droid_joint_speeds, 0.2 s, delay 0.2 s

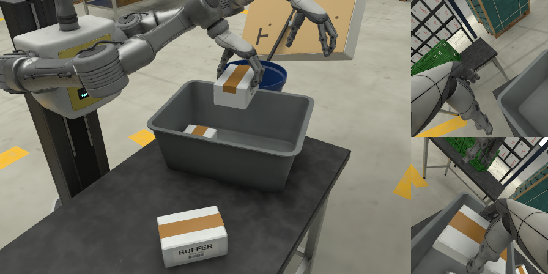R joints 102 24 -66 96 67 -90 80, 628 150 1022, 0 0 -100, 97 23 0, 93, tips 9 -12 131, 25 98 135, 7 98 136, -11 98 131. L joints 91 62 -58 85 76 -85 43, 766 299 1096, 0 0 -100, -100 -1 0, 104, tips 9 10 133, 25 -112 135, 6 -113 135, -11 -113 131. Torso joints 545. Camera 1107 -702 1474, -48 67 -56, 82 57 -3

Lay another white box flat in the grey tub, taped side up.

[-0.19, -0.03, -0.12, 0.12, -0.20, 0.08, 0.11, 0.24, 0.000, 0.000, 0.000, 0.000, 0.000, 0.000, 0.000, 0.000, 0.000, 0.000, 0.000, 0.000, 0.00, 0.00, 0.00, 0.00, 0.00, 0.00, 0.00, 0.00, 0.000, 0.000, 0.000, 0.000, 0.000, 0.000, 0.000, 0.000, 0.000, 0.000, 0.000, 0.000, 0.000]
